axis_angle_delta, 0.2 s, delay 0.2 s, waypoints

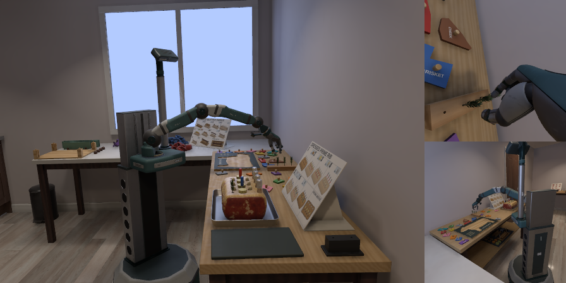R 548 610 119, 37 -8 -93, 21 98 0, 17, tips 15 24 124, 15 69 126, 6 44 74. Base. Camera 1600 -1006 559, -70 69 -19, 71 71 -3

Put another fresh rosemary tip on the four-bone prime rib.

position: 0.0 0.1 -1.0; rotation: 0.91 0.04 0.42 0.1; gripper: 1.7; thumb: 0.0 0.0 0.0; index: 0.0 0.0 0.0; middle: 0.1 0.1 -0.1
base: 0.0 0.0 0.1
